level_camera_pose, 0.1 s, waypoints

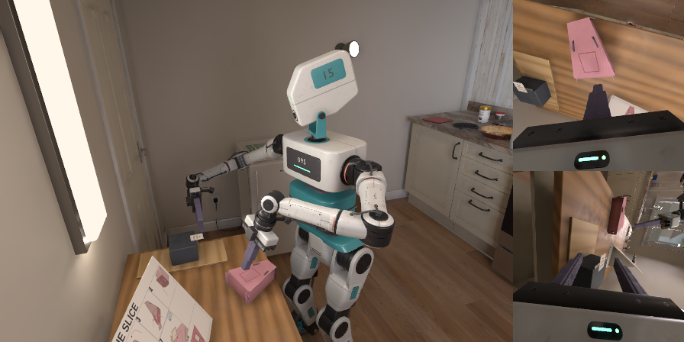R -289 746 1225, 25 43 -87, 13 -90 -41, 76. L -77 704 883, -38 92 3, 52 24 -82, 0. Base. Camera 846, -2 38 92, 100 6 0
R428687556525543413513410459076 L481676471462592503552524418000 B500500500

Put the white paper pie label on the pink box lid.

R429688546525543413513410459036 L481676471462593503552523418000 B500500501
